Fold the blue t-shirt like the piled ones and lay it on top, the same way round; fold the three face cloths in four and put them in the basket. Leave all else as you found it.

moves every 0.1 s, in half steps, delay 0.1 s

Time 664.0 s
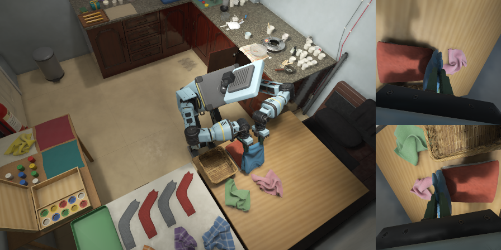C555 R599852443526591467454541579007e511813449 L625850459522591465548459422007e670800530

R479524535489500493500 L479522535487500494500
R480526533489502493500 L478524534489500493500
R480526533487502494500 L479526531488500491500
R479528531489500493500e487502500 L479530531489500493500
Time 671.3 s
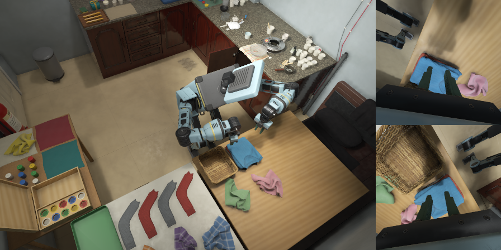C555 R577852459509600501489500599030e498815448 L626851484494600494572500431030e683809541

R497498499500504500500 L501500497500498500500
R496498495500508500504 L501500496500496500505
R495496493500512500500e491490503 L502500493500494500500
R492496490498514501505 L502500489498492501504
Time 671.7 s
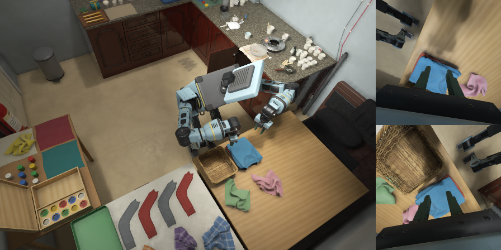C555 R576851459509600501492500600038e497815448 L626851483494600494573500432038e683809541

R490492489497518499500 L503500486497490499500
R488492485497522499504 L505500485497488499504
R488492483497526499500 L505498483498486501500
R485490482497530499504 L506498481498484501504
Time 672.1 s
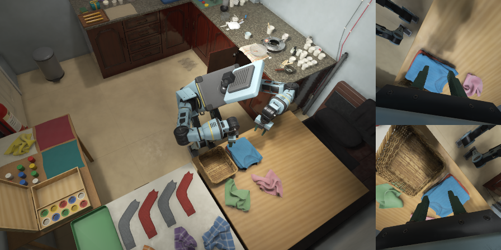C555 R574850456509600498505501600047e495813449 L627851481495600492578499437046e682809540

R484488480497532499500 L505498479498484501500
R484488478497532499504 L506498476498484501505
R484488478497534497500 L506500476498482501500
R482488479497534497504 L506500476498482501504
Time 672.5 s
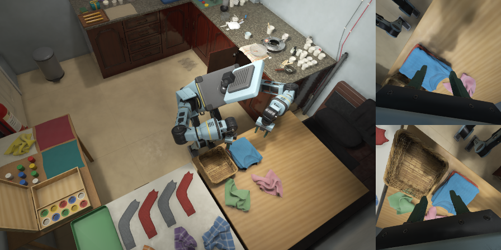C555 R571847452510599494528503596055e491812450 L628851476495599491585499447055e681808539

R482488479497534499500 L506498476496482499500
R482488479497534499505e484488508 L507498478496482499504e494490496
R484490478497534499500e484486508 L507498478498482501500
R484488478497534499504 L506498476498482501504
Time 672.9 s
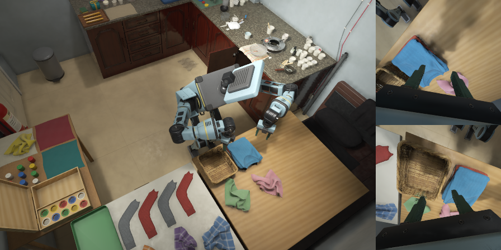C555 R567845447509599490552504585064e488810451 L629851471497599488591498459063e680808537

R484488478497534499500 L506500476498482501500
R484488478497534497504 L506498476498482501505
R482488479497534497500 L506498476498482501500
R482488479497534499504 L506500476496484499504
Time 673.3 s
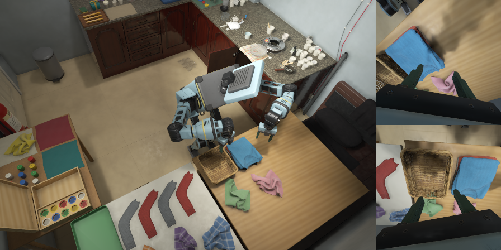C555 R563842442508599486572504569072e485808452 L631850466498599486596498472072e678807535

R484488478497532499500 L506500476496484499500
R484488478497532499504 L507498478498482501504
R482488479497534499500 L507498478498482501500
R482488479497534499504 L506500476498482501504
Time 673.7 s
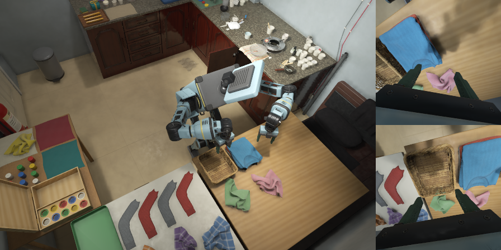C555 R560840438505598482587504549080e483807453 L632850461499599484599498485080e676807533

R484488478497534497500e492488507 L506500476498482501500e488492491
R484490478497534497505 L507498478497482499504
R482488479497534499500 L505496479496482499500
R482488479497534499504 L506498476496482501505
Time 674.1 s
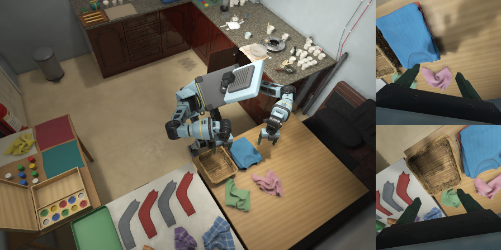C555 R556837433502598479597503525089e482805454 L634850456501599483600498499088e673806531

R484488478497534499500 L508500476498482501500
R484488478497534499504 L506500476498482501504
R484488480497532499500 L505498479497484499500
R485490482497530499504 L506498481497484499504
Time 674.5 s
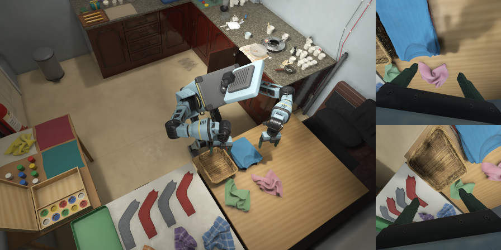C555 R552835428497597478600503499097e482804455 L635849451503598482599499512097e671806528

R488492483497526499500 L504498482498486501500
R488492485497522499505e499490504 L505500483498488501504
R489492487497520499500 L505500485498490501500
R492494490499516498504 L502500489498492501504
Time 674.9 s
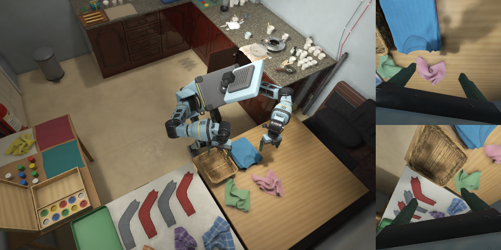C555 R549833424494597477598501479106e482803455 L636849447505598481597499523105e669806526

R495496491499512498500 L501500491498494501500
R495496493500510500500 L502498493499496498500
R497498497 L503498497500496500500
hold
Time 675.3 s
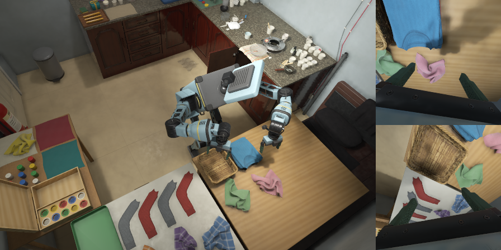C555 R548831422492597477595500469110e482802455 L637849445506598480596499528109e667806524

L500500500500500500500
hold
R497500499498500501500
R488496490496504501500
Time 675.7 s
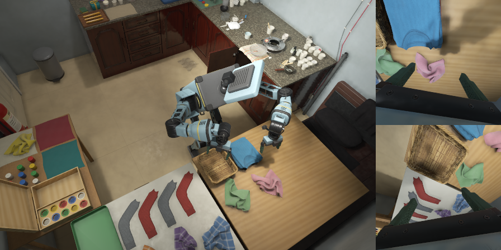C555 R547831422492597477595501468110e482802455 L637849445506598480596500528109e667806524

R475494477494508502500
R458490462491510503500
R445488450488514507500
R440486445488516507500e480496509
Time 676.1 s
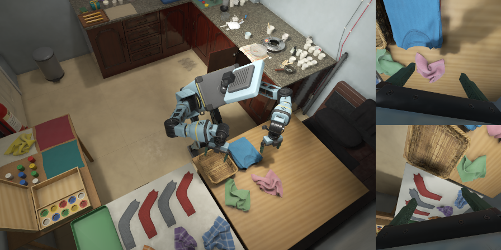C555 R542830418489596473593500464110e480802456 L637849445506598480596500528109e667806524

R440486445488516507500
R440484445486516507500
R438486446486516507500 L500500500
R440486445486516507500
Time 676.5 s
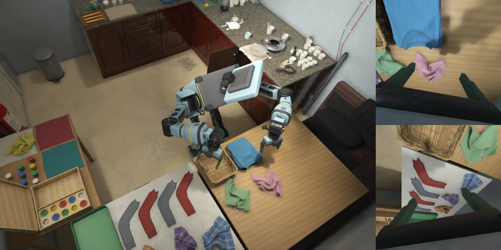C555 R529827406481592466588501453110e476802457 L637849445506598480596500528109e667806524

R442488447488514507500e488498507
R454490457489512504500
R466492470491510503500
R484496485
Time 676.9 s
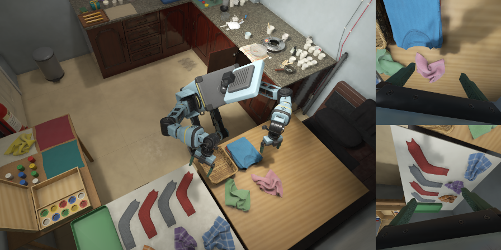C555 R517824394473588460582500443110e473802458 L637849445506598480596500528109e667806524

R496498495
hold
hold
hold
R494502507500498500500
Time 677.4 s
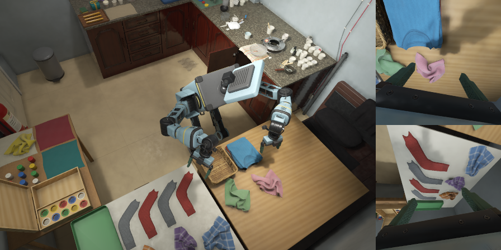C555 R515824392471587459581500442110e473803458 L637849445506598480596500528109e667806524

R486504514502494499500
R479504518502490499500
R474506522504490499500
R470508528504488499500
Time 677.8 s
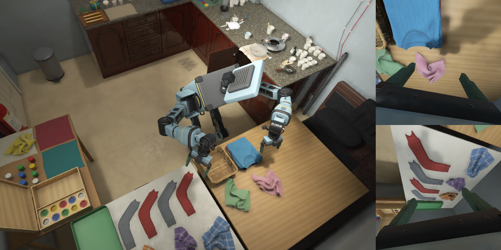C555 R512824395473587459584500445110e469804460 L637849445506598480596500528109e667806524

R466512534504484499500
R459514538506482498500
R454518542508480499500
R451522546508478499500e441544530
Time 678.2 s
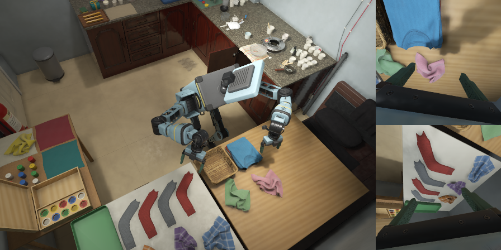C555 R505827402479589459589500455110e458809464 L637849445506598480596500528109e667806524

R449528548508476497500e440556533
R448532551508474497500e440556539
R446534551509474497500e446550543
R450536550509474497500
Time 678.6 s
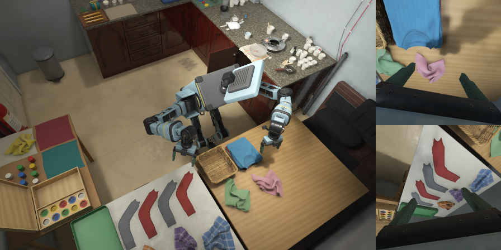C555 R494833412488591460596501472110e445819471 L637849445506598480596500528109e667806524

R452538549508474499500
R455540546508474499500
R457542546510472498500
R457546546509472501500
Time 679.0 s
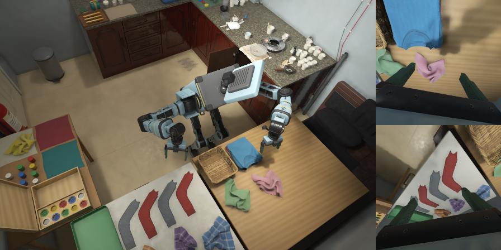C555 R483841423496593465600501492110e434829483 L637849445506598480596500528109e667806524

R456552548507474502500
R458558547509474501500e466528576 Le500500500
R459562545509474501500e471522579
R460566542507474502500e479524576
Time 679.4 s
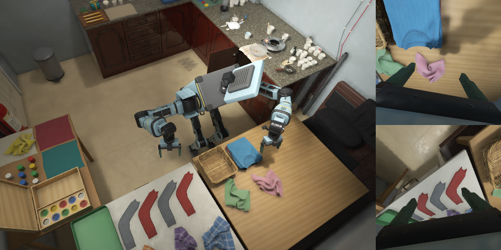C555 R474852433503595470599501513110e426837497 L637849445506598480596500528109e667806524

R466568540507472502500e483526570
R470570534509472501500e490520559
R475572530507474502500e491514557
R481572524502476499500e494516553 Le499494503
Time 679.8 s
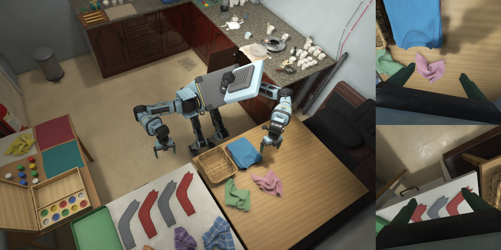C555 R466867442507597477594501533110e421842513 L637849445506598480596500528109e667806524

R488572519499478498500e496518553
R492574514493482494500e500518551
R494578513488486491500e501522561
R496580512486488490500e504524563
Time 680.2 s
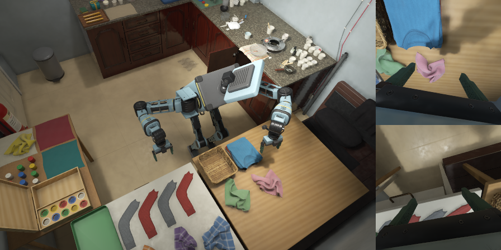C555 R463883446513597478588500548110e420845524 L637849445506598480596500528109e667805525

R498582511484488491500e507524559
R500584511484488491500e508524552
R500584511486486490500e510526545
R501582508486486490500e511528536
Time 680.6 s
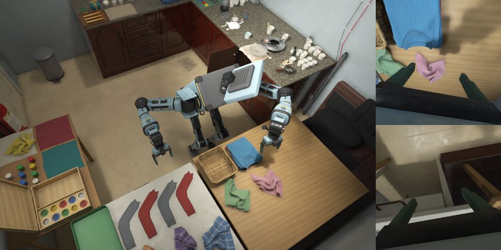C555 R463901449522592469583499556110e421850537 L637849445506598480596500528109e667805525

R505580507484488491500e512528532
R506578504483488487500e509518524
R508574504484486485500e504506511
R510572503483484483500e503510503
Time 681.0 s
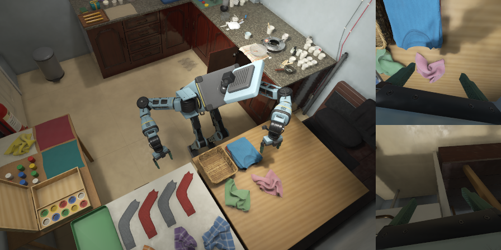C555 R464919450533586461576500565110e423856543 L637849445506598480596500528109e667805525

R513568502480484482500e504516499
R515560501482486481500e506524498
R516552503484488485500e510534498
R513546502486488486500e517548505
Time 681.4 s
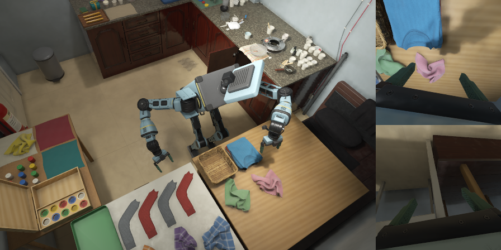C555 R467934451549575456568499573110e424859543 L637849445506598480596500528109e667805525

R511540502487490488500e522554507
R511534500488492490500e535570519
R511528500491492493500e545578524
R509522501493494494500e542566517
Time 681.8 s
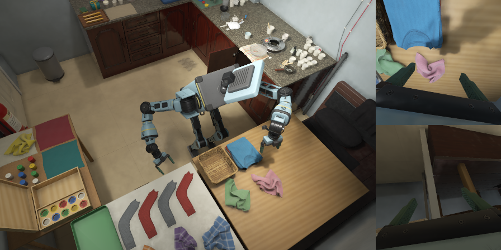C555 R469943451559566453563500578110e429871545 L637849445506598480596500528109e667805525

R506518500496496495500e529542509
Re514522503
hold
hold
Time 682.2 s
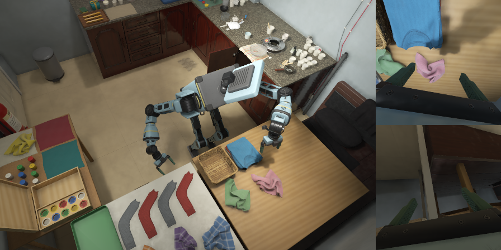C555 R471947451563562453560500580110e436882548 L637849445506598480596500528109e667805525

hold
R498494501501502502500e491486499
R496486501503506503500e480468499
R494478500506508504500e468450495
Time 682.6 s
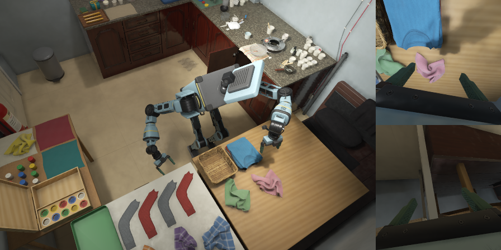C555 R471946451562562453560500580110e435881548 L637849445506598480596500528109e667805525

R490472502508510505500e462436490
R490466502509514507500e458418483
R488460502510516509500e461412480
R486454503512518510500e466408483
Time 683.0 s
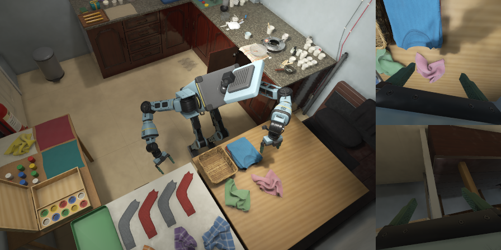C555 R469940452555567451567499574110e427867546 L637849445506598480596500528109e667805525

R484448502514522510500e473408478
R483444500515524512500e478408480
R483440500517526513500e490428489
R481436501517528513500e496452508
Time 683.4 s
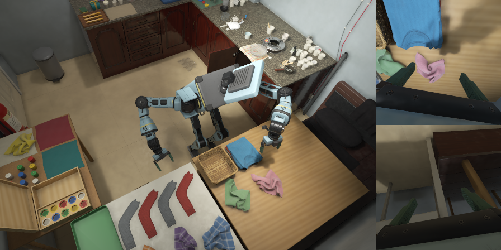C555 R465929452542576451578498563110e421847542 L637849445506598480596499528109e667805525

R477434502517530513500e501472515
R475434501517530511500e502484516
R477434500514532508500e503490514
R478436499511534502500e502490512
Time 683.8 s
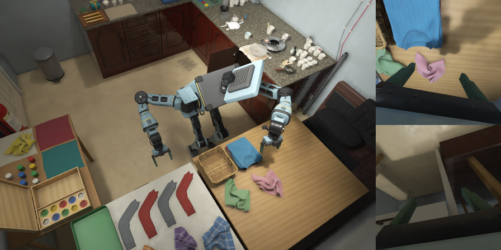C555 R460914452524586454589499545110e421839544 L637849445506598480596500528109e667805525

R478434497511536500500e500488506
R478434497509536501500e500488500
R478436497509534501500e499490496
R480438497508534499500e498488490
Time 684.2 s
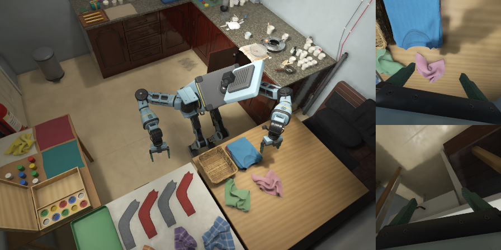C555 R455900452510589456598498520110e421837546 L637849445506598480596500528109e667805525

R480436497508536499500e498490484
R480438497508536499500e498490477
R479438495508534499500e497488474
R478438497509534501500e496486472
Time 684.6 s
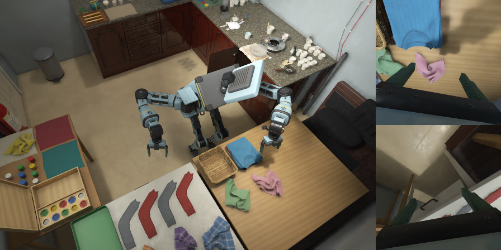C555 R451886451499592461600498493110e421835543 L637849445506598480596499528109e667805525

R478440497509534501500e496484472
R478442497508534499500e497486469
R480442499508534499500e498488465
R478444499503536503500
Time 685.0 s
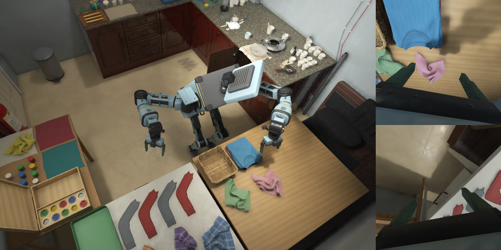C555 R446873450490594468595499468110e420831537 L637849445506598480596500528109e667805525

R477446500498536505500
R477446502496536506500
R477446502496536506500
R477446502496534506500
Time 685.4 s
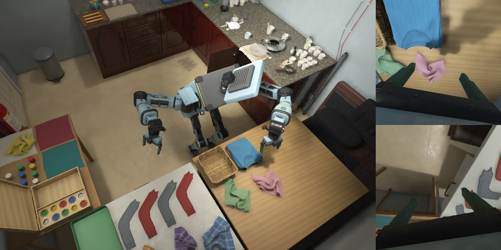C555 R441860450480594472582501443110e420828532 L637849445506598480596500528109e667805525

R477448502496534506500e503468486
R478450504498536505500e507454489
R478450504498536505500e507454491
R478450504496534506500e510456492
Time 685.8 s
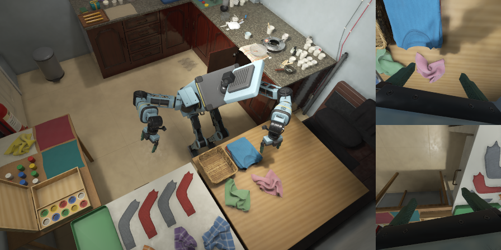C555 R436849451469592477564502423110e421822529 L637849445506598480596500528109e667805525

R478452504495534504500e511454496
R480456503495532504500e512454498
R482462502498528505500e515448501
R484468504498524505500e517450505
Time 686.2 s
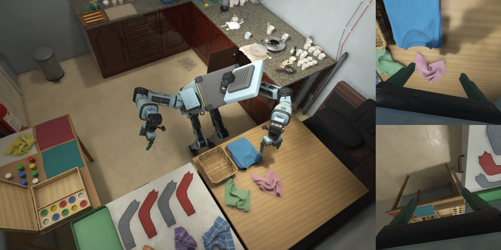C555 R431838451461590483543501410110e423812528 L637849445506598480596500528109e667805525

R486470503497522503500e517454506
R486474503497518503500e517460505
R491480503499516503500e514468503
R492484503498512501500e514472503
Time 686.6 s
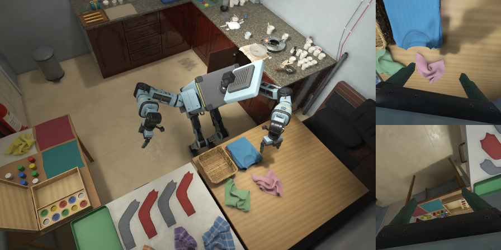C555 R428832452456589488527500404110e427802528 L637849445506598480596500528109e667805525

R494490500498508501500e512478504
R496494501
R498498501500502500500
hold
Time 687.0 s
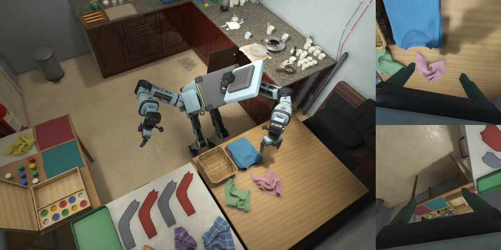C555 R427829452454588490520500402110e429797529 L637849445506598480596500528109e667805525

hold
hold
R502502499
R502506495501498497500
R505512492501496496500
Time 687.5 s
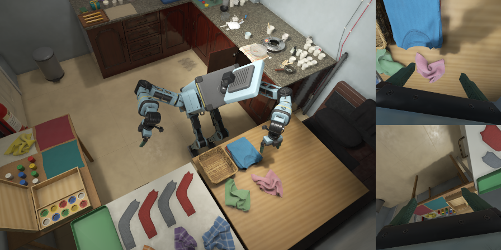C555 R427829452454588490520500402110e429797529 L637849445506598480596500528109e667805525

R508518486502492493500e491516488
R511524483504490492500e487526481
R513532478503488490500e485532476
R519538472503486486500e486536473
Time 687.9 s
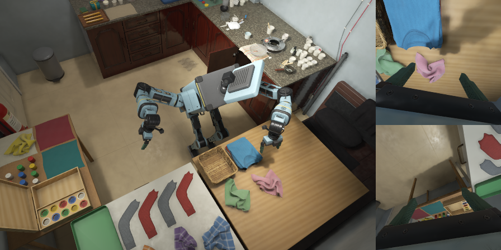C555 R429834449460591490526500403110e427801526 L637849445506598480596500528109e667805525

R526540467503484484500e488538466
R533544462503482484500e487544460
R541546460505478483500e488548455
R550548456504474482500e492550450
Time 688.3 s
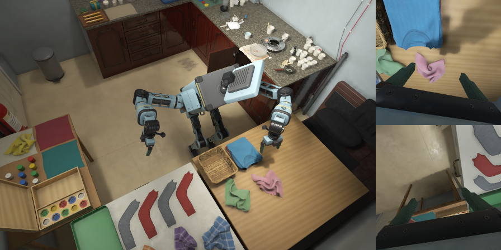C555 R435843442472595487538499408110e424809519 L637849445506598480596500528109e667805525

R559548451504472482500e497552444
R568546447504470482500e502556435
R579542448501468480500e508554433
R590538448501466480500e515548431
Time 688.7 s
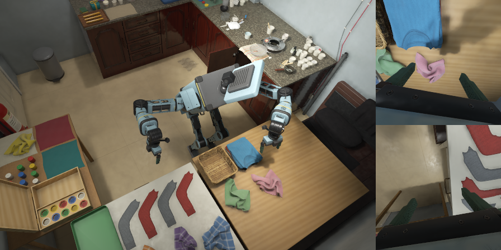C555 R449853431489598487557495418110e424821507 L637849445506598480596500528109e667805525

R600534447502462482500e521550424
R609530448500460483500e531546421
R618520450498458484500e539538420
R625512459497456486500e546536417
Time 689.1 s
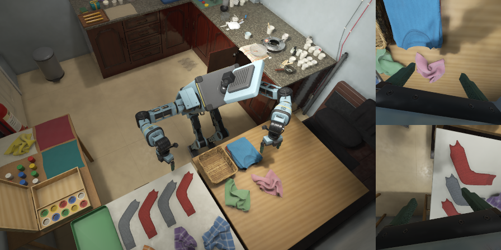C555 R472860420506599487577487437110e429831490 L637849444506598480596499528109e667805525

R633504462496456489500e555526416
R638500469496458489500e562516420
R639494477497458491500e568510424
R639492485497458492500e572500429
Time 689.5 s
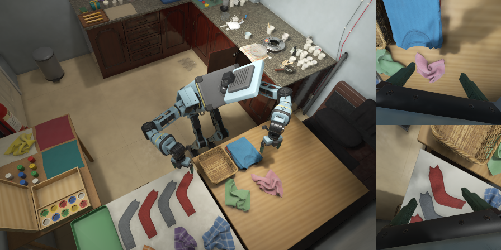C555 R501861413518598489592479466110e441837473 L637849445506598480596499528109e667805525

R640484492494458496500e578492433
R638478499493458498500e586488437
R634476506493460498500e585480446
R629474515492462501500e584476455
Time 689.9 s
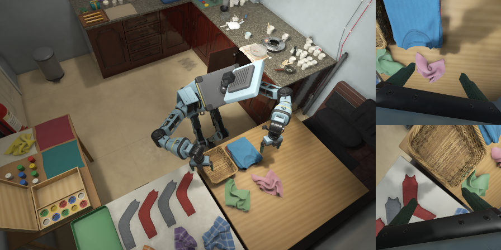C555 R531857412523597493597476497110e459836458 L637849445506598480596500528109e667805525

R623470521490462502500e587472460
R616470526489464504500e583466470
R607472531487466505500e580464475
R600472534488468507500e575466483
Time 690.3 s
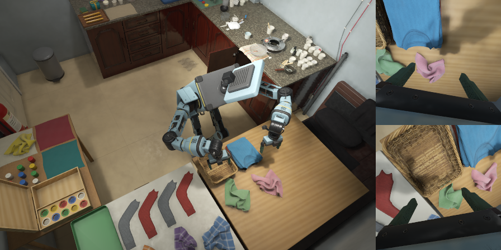C555 R557851417523597492595480525110e478830449 L637848444506598480596500528109e667805525

R590476535490472508500e576466487
R583472534489474506500e568460494 Le501494502
R560492525493486509500e553466500
R538504512495500510500e543472501
